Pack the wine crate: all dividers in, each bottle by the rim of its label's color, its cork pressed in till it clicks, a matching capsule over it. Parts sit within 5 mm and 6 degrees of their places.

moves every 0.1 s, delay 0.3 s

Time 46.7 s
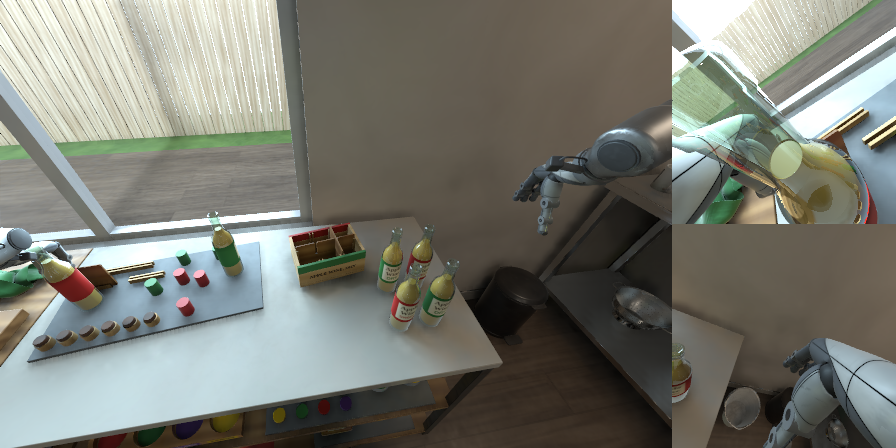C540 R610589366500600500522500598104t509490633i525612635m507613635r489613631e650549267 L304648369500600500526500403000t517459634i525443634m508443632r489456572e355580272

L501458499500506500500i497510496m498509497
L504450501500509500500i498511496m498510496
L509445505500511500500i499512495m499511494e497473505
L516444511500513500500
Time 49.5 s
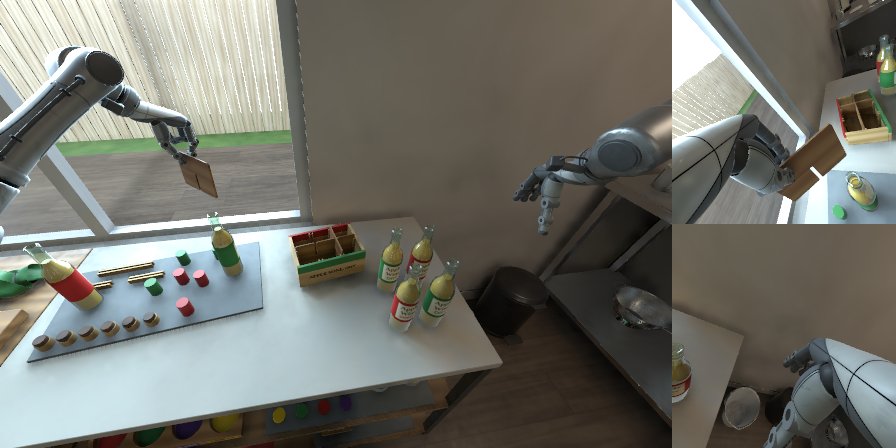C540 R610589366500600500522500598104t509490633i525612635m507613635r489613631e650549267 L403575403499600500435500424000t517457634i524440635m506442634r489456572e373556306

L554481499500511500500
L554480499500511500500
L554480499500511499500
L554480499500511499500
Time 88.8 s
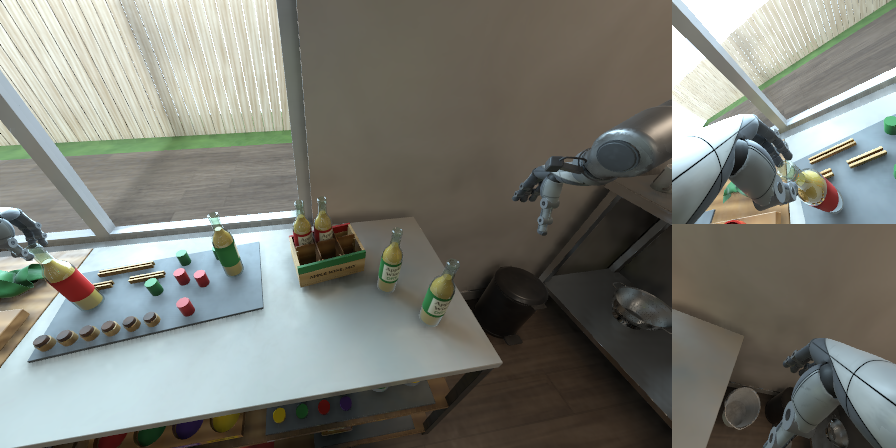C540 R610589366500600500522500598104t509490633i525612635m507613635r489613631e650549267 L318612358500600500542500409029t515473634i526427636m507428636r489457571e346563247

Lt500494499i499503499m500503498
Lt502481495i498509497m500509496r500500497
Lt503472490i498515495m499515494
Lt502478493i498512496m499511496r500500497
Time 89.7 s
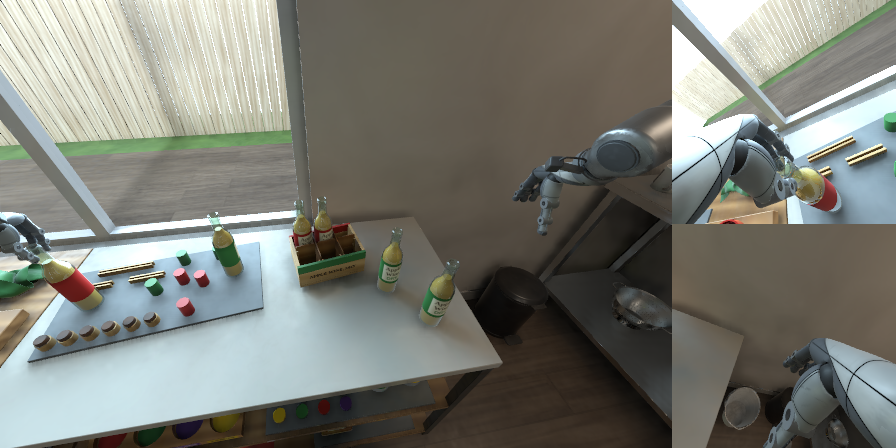C540 R610589366500600500522500598104t509490633i525612635m507613635r489613631e650549268 L318615358500600500542500409019t515469634i526432636m506434635r489457568e346565247

Lt502474491r500499497
L502499499t502473490
Lt502472490i497516495r500499498
Lt502472490m500512495
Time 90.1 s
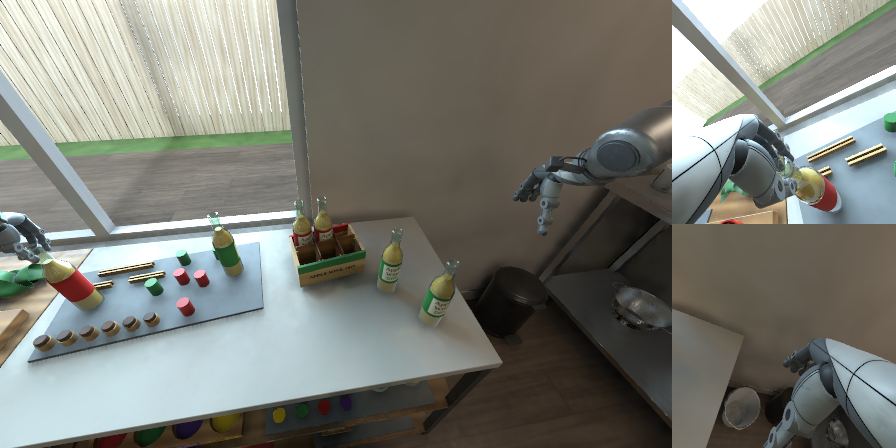C540 R610589366500600500522500598104t509490633i525612635m507613635r489613631e650549268 L318615358500600500542500409019t515469634i526432635m506435635r489456564e346565247

L501499499t502471489i497517494m500513495r500498499
Lt502470489
L501497499t502469488m499513494
L501494499500501500500t502469488i496518494
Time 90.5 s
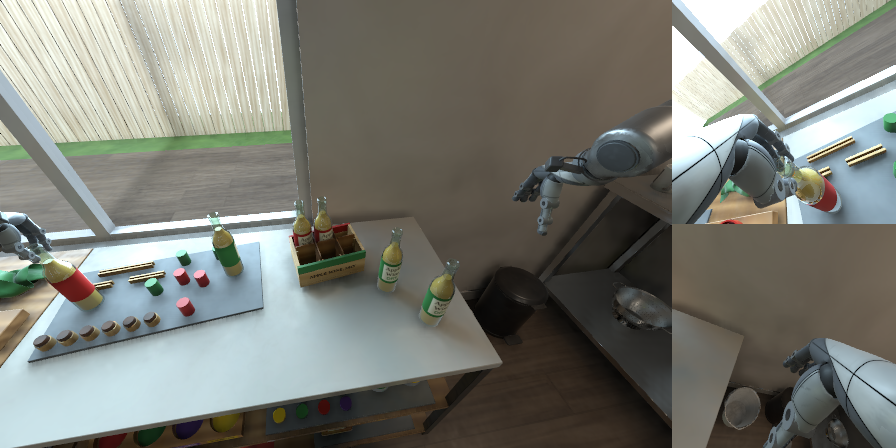C540 R610589366500600500522500598104t509490633i525612635m507613635r489613631e650549268 L319615358500600500542500409019t515469634i526432636m506435635r489455561e346565247

L504488499t503468487i496518493m499514493
L509481500t503468487
L517474500500501500500t502468487e499484502
L526468501500504500500t502468487i497519492
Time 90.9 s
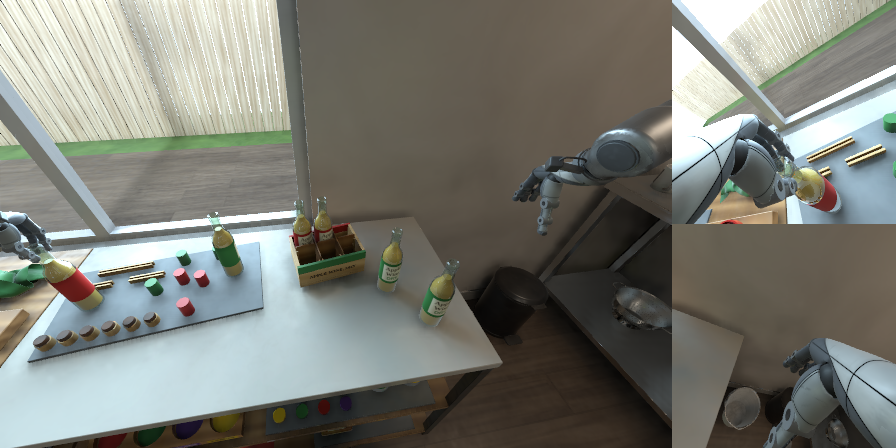C540 R610589366500600500522500598104t509490633i525612635m507613635r489613631e650549268 L319614358500600500542500409019t515469634i527433636m506435635r489453560e346564247

L535467502500505500500t502468487
L543469504500505500500t502468487
L549473505500505500500t502468487
L553474505500506500500t502468487m501513494
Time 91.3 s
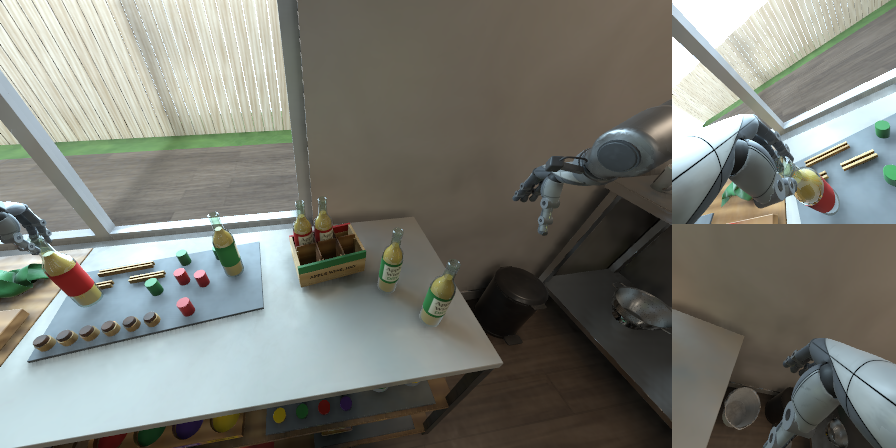C540 R610589366500600500522500598104t509490633i525612635m507613635r489613631e651549267 L325607359500600500539500408018t515468634i526432636m505435635r489453560e346559246

L555476505500506499500t502468487
L556476505500506499500t502468487
L556477505500506499500t502468487i496519493
L556477505500506499500t502468487
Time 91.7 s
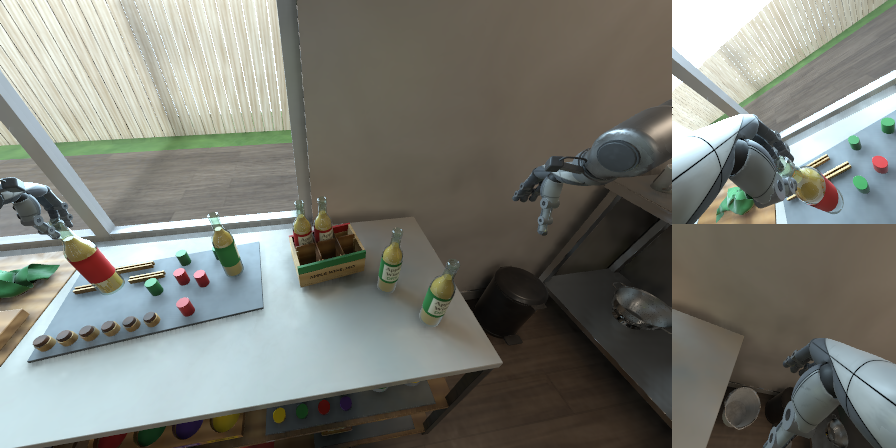C540 R610589366500600500522500598104t509490633i525612635m507613635r489613631e651549267 L344596361499600500533500405018t516468634i526432636m506435635r489453560e345554248

L556477505500505499500t502468487
L556476506501505500500t501468487
L555476506501506500500t501468487
L555477505500506499500t501468488
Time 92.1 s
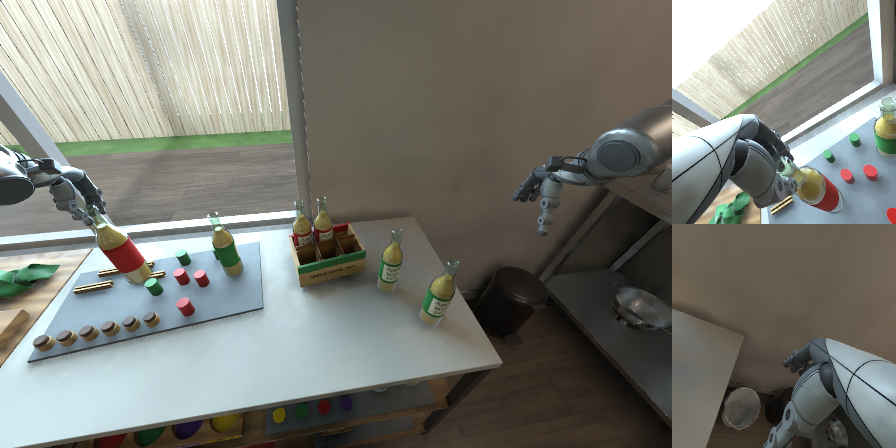C540 R610589366500600500522500598104t509490633i525612635m507613635r489613631e650549267 L366588364500600500525500403019t515468634i526432636m507435635r489453560e346555255

L555477505500506499500t501468487
L555477505500506499500t501468487
L555477505500506500500t501468487
L555477505500505500500t501468487
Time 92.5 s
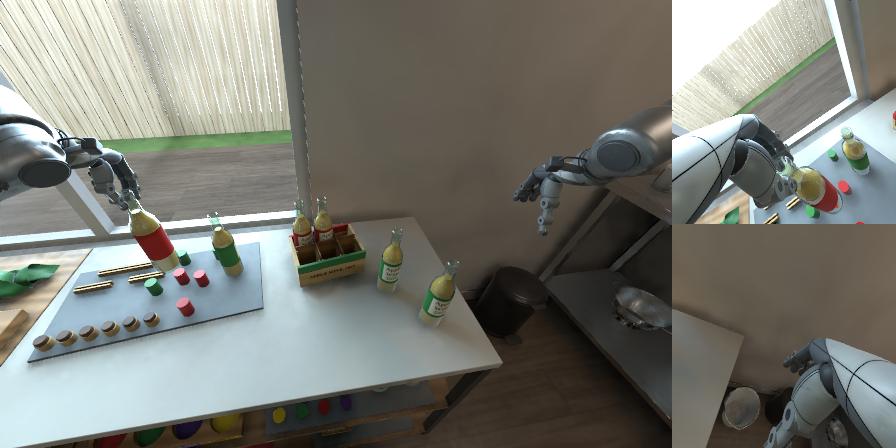C540 R610589366500600500522500598104t509490633i525612635m507613635r489613631e650549267 L386581366499600500518501402019t515468634i526432636m507435635r489453560e350557267

L555477505500505499500t501468487
L555477505500506499500t501468487
L554477505500506499500t501468487
L554477506500506499500t501468487
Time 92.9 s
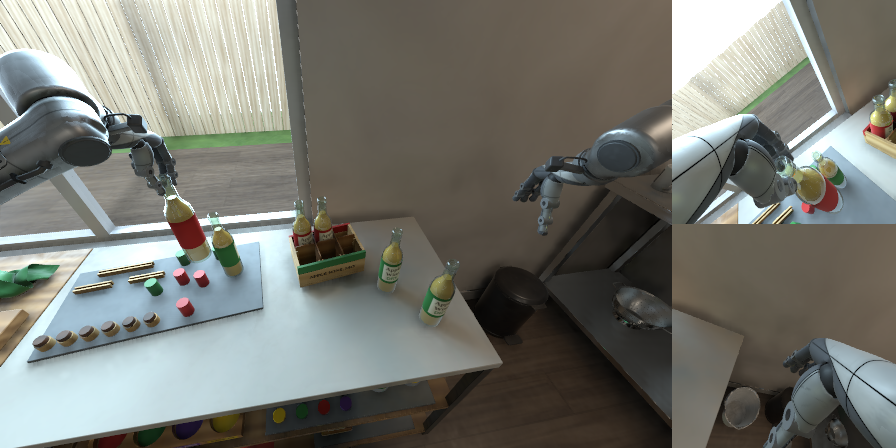C540 R610589366500600500522500598104t509490633i525612635m507613635r489613631e650549267 L411572369499600500510500400019t515468634i526432636m507435635r489453560e357559284

L553477507500505499500t501468487e533484538
L553477509500505500500t501468487e533476535
Re499503503 L552477511501506500500t501468487e536478533
L551477513501506499500t501468487e540483532
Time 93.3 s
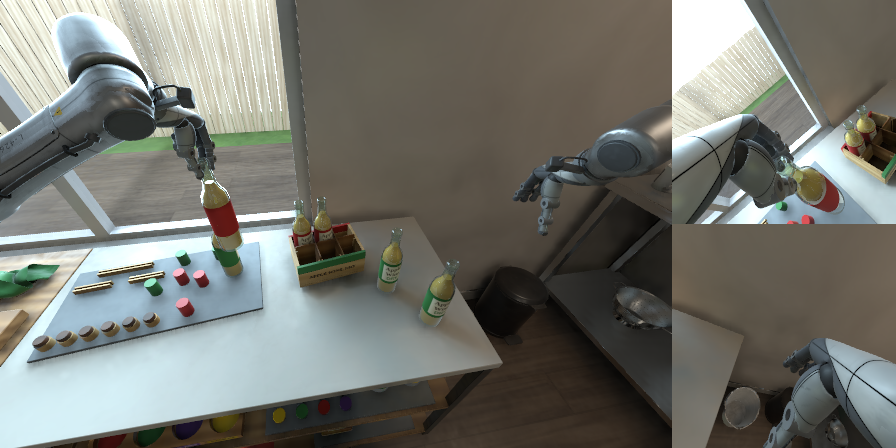C540 R610589366500600500522501598104t509490633i525612635m507613635r489613631e650549267 L433564372500600500502500400019t515468634i526432636m507435635r489453560e369557302

L550478517501506499500t501468487
L548478520500505499500t501468487
L547477523501505499500t501468487
L545478526501506499500t501468487
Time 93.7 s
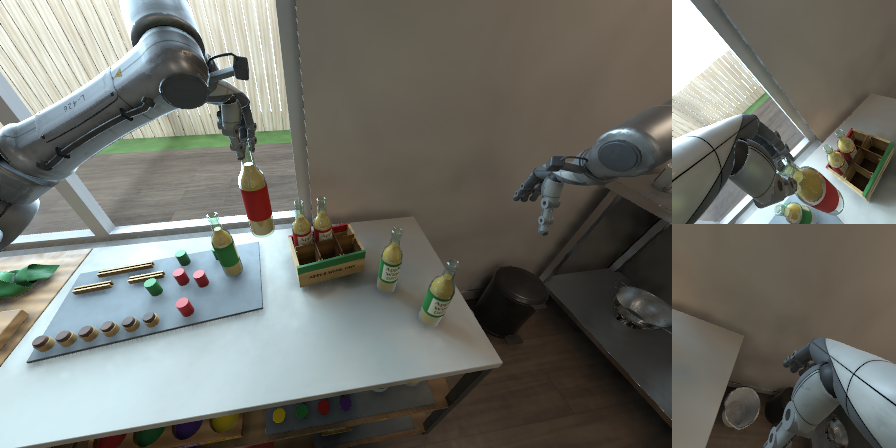C540 R610589366500600500522500598104t509490633i525612635m507613635r489613631e650549267 L455555377500600500494500400019t515468634i526432636m507435635r489453560e384548316

L543479529501506499500t501468487
L542481532501505499500t501468487
L540485534502505499500t501468487
L538493534502506499500t501468487
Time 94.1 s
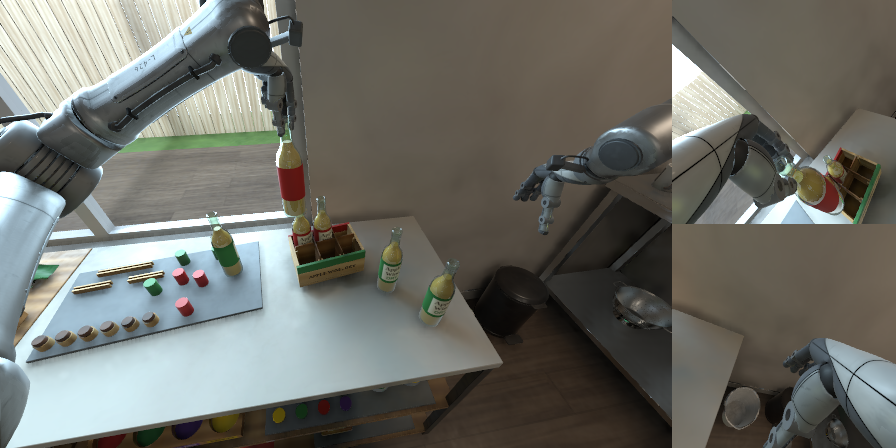C540 R609589366500600500522501598104t509490633i525612635m507613635r489613631e650549267 L475547387500600499486499401019t515468634i526432636m507435635r489453560e402541326

L534503532502506499500t500468487i497519493
L529514529502505499500t500468487
L522526524502504499500t500468487
L516537518t500468487
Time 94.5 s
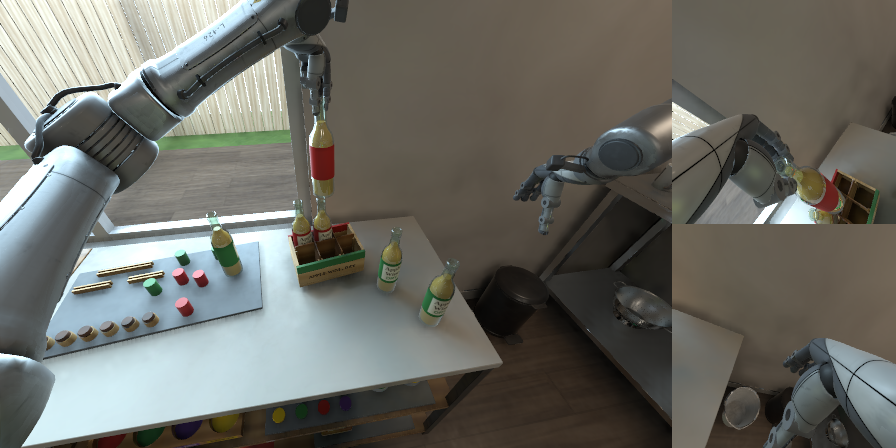C540 R609589366500600500522500598104t509490633i525612635m507613635r489613631e649549266 L492542401500600499478499402019t515468634i526432636m507435635r489453560e422535332

L509543511t500468487
L503545505t500468487
L500539501t500468487
L498531500t500468487m499513494
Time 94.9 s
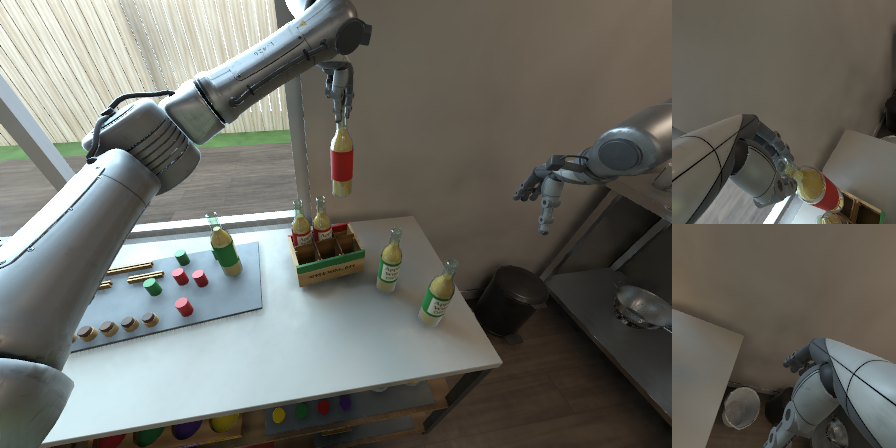C540 R609589366499600500522500598104t509490633i525612635m507613635r489613631e649549266 L503550411500600499472499404019t515468634i526432636m507435635r489453560e434539334

L498521499t500468487
L499512498t500468487
L499504497t500468487
L499499498500500500500t500468487
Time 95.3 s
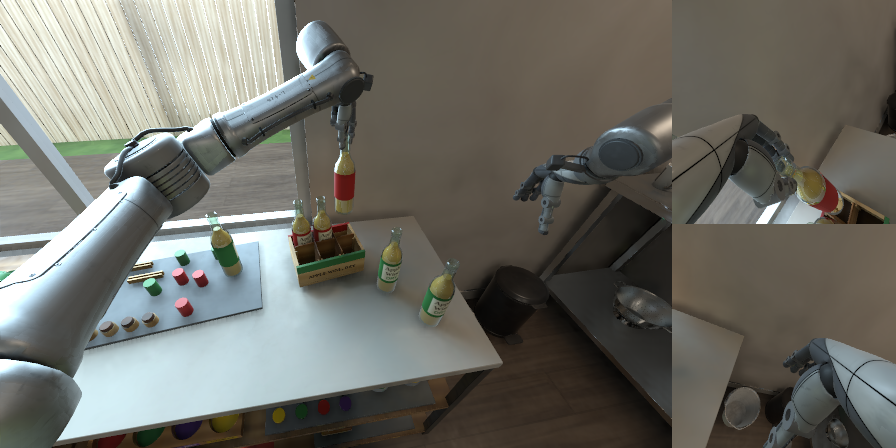C540 R609589365499600500521500598104t509490633i525612635m507613635r489613631e650549266 L505570413500600500472500404019t515468634i526432636m507435635r489453560e433550334

L498497498t500468487
Lt500468487
Lt500468487
Lt500468487
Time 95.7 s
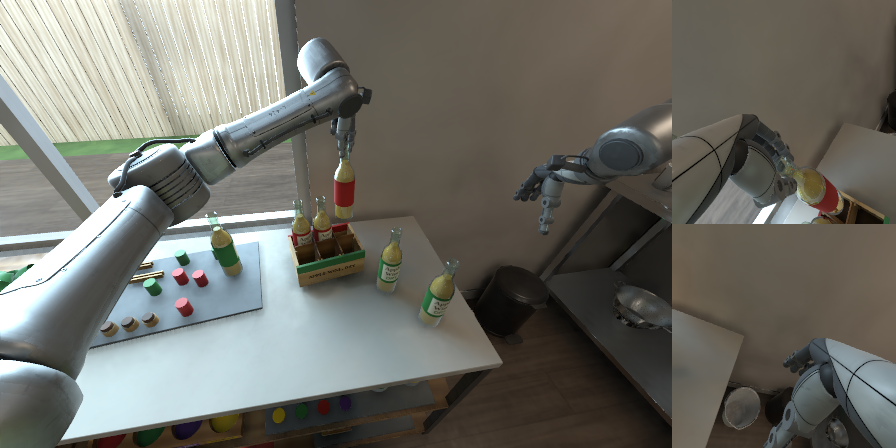C540 R609589365499600500522501598104t509490633i525612635m507613635r489613631e649549266 L505574414500600500473500404019t516468634i526432636m507435635r489453560e433553334

L498496498t500468487
L497496497t500468487
L497496497t500468487
Lt500468487
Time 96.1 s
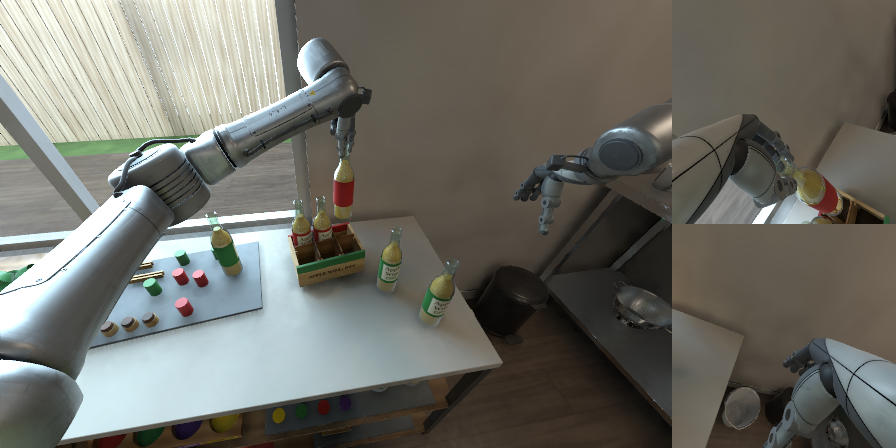C540 R609589365499600500522501598104t509490633i525612635m507613635r489613631e650549266 L505574414500600500473500404019t516468634i526432636m507435635r489453560e433553334

Lt500468487
L498496498t500468487
Lt500468487
L498498498t500468487
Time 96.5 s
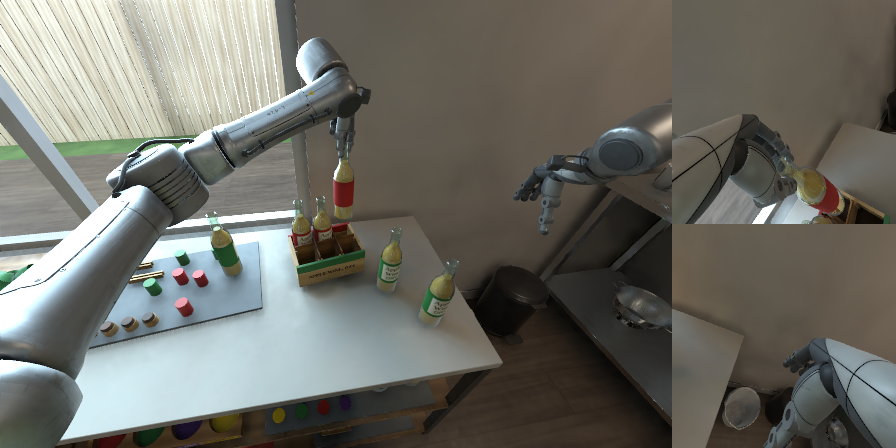C540 R609589365499600500521501598104t509490633i525612635m507613635r489613631e649549266 L505574413500600500473500404019t516468634i526432636m507435635r489453560e432553334

L498501498t500468487
L498506499t500468487
L498510499t500468487
L498514499t500468487
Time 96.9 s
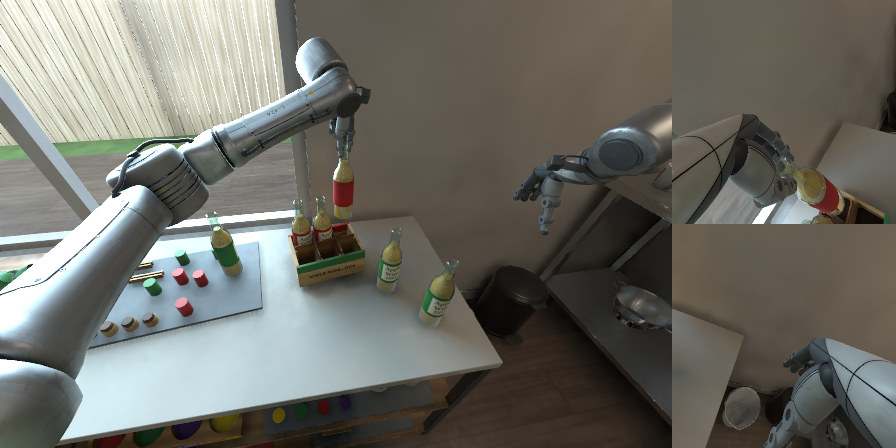C540 R609589365499600500521501598104t509490633i525612635m507613635r489613631e649549266 L504574413500600500473500404019t516468634i526432636m507435635r489453560e432553334

L498517499500500500500t500468487
L498519499t500468487
L498520498t500468487
L498520498t499468487
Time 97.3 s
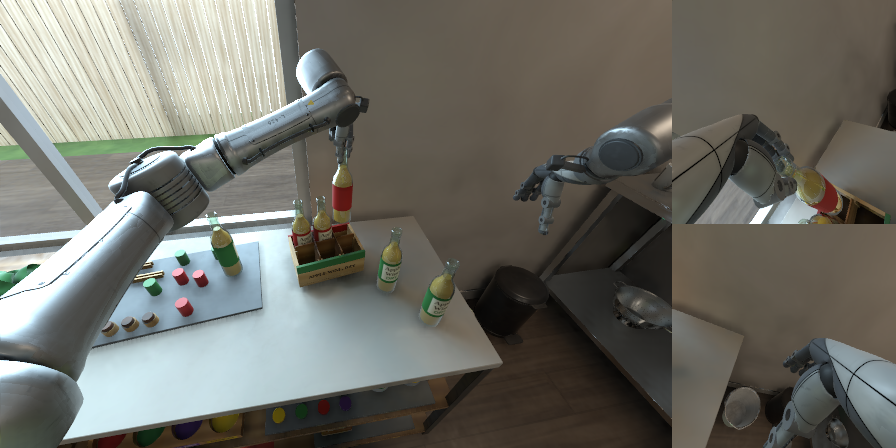C540 R609589365499600500522501598104t509490633i525612635m507613635r489613631e649549266 L504579414500600500473500404019t516468634i526432636m507435635r489453560e431556334

L499522498t499468487
L499524498t499468487
L499527498t499468487
L499528498t499468487
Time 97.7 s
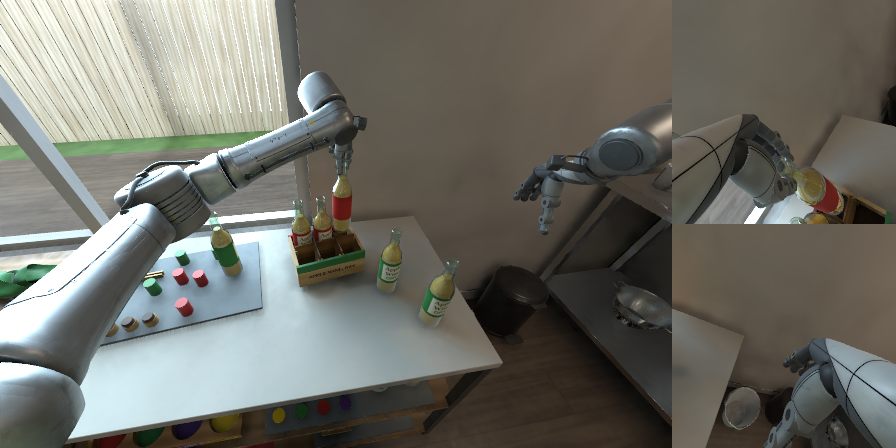C540 R609589365499600500521500598104t509490633i525612635m507613635r489613631e649549266 L504588414500600500473500404019t516468634i526432636m507435635r489453560e430562333

L499529498t499468487
L499525499t499468487e502512497
L498522498t499468487
L498515498t499468487
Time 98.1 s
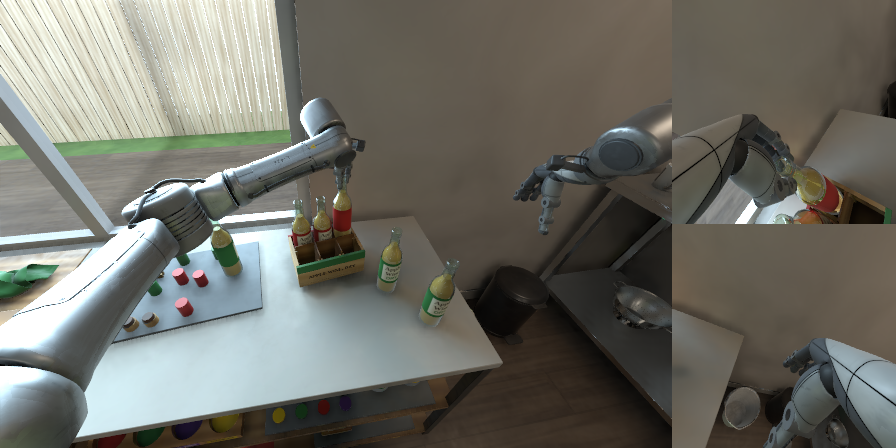C540 R609589365499600500521500598104t509490633i525612635m507613635r489613631e649549266 L504601414500600500473500404019t516468634i526432636m507435635r489453560e430570332

L498510498t499468487
L499504499t499468487
L499502498t499468487
Lt499468487
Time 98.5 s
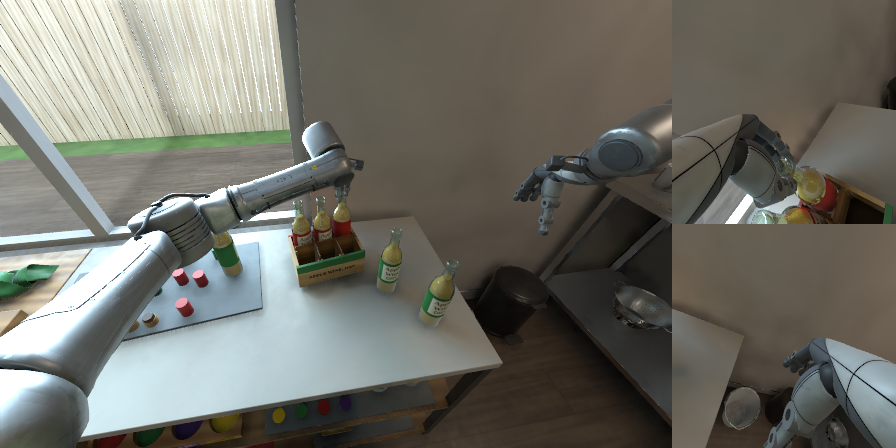C540 R609589365499600500522501598104t509490633i525612635m507613635r489613631e650549266 L504612414500600500473500404019t516468634i526432636m507435635r489453560e429575331

L499498498t499468487
Lt499468487
Lt499468487
L499499498t499472490i497517494m499511496
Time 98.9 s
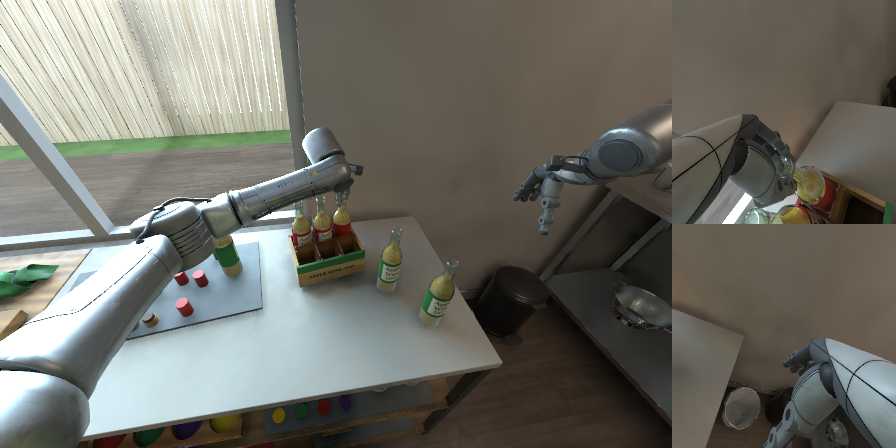C540 R609589365499600500522501598104t509490633i525612635m507613635r489613631e650549266 L504614414500600500473500404019t516468634i526432636m507435635r489453560e429577330

Lt499487496i499508497m500505498
L499498498t500501500i500499500m501500500
Lm500499500
Lm500499500
Lt500500499i500499500
Lt500501500i500498500m500498500
Lt499505500i499494500m500493500r500501502
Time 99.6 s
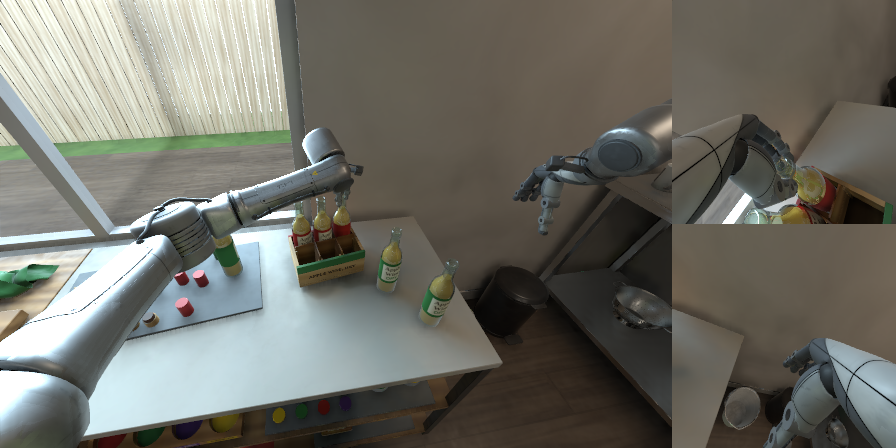C540 R609589366499600500522500598104t509490633i525612635m507613635r489613631e650549267 L504614414500600500473500404023t515471634i527431636m507434636r489453560e430577331

Lt499506500i499493499m500489499r500502505
Lt499504500i499495499r500503507
Lt500501500i500498500m500496500r500502507
Lt500499500m500500501r500501505
L499499500i500501500m500501500r500500503
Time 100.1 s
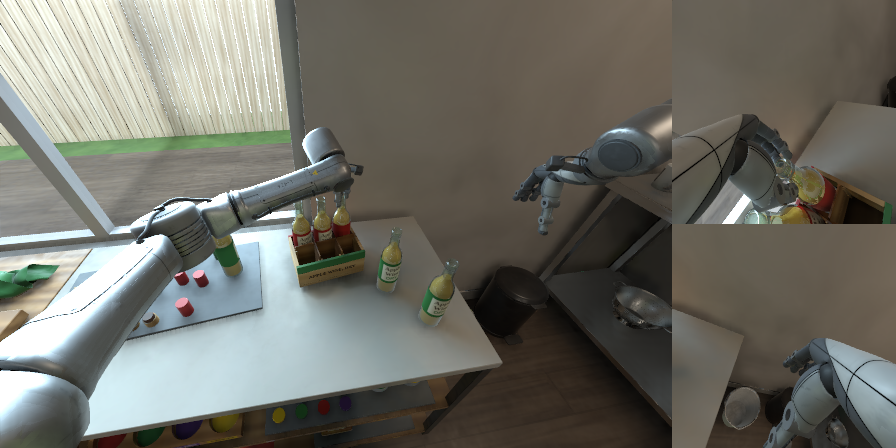C540 R609589366499600500522500598104t509490633i525612635m507613635r489613631e649549267 L504614414500600500473500404035t514476634i526424635m507425635r489455564e430577331

Lm500501500r500500502
L499499499
hold
hold
